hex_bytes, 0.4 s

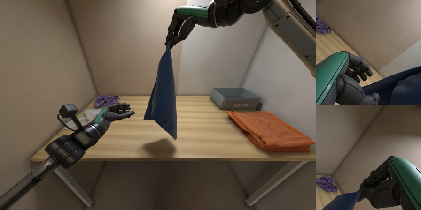R 42 3 423, -47 76 45, -55 -65 53, 0, tips 16 42 123, 22 51 126, 5 47 125, -13 47 122, -28 49 109. L -117 237 356, 83 11 54, 54 1 -84, 35, tips 15 -22 124, 21 -72 125, 4 -72 126, -13 -72 121, -28 -74 109. Base. Head 0 24. Camera 523, 0 52 86, 100 0 0

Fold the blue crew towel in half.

800800800800800800FFF800800800800800800800800800800800800800800800800800800800800800A3C800800800800800800800800800800800800800800800800800800800800
